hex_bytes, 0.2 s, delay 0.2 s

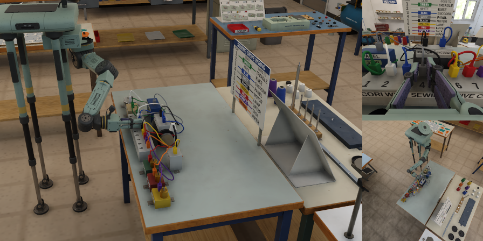R -194 978 1741, 96 11 24, 25 -2 -97, 18. Base. Camera 1060, 1 49 87, 100 -1 0

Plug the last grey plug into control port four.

80D8037FE800800800EE4800800800
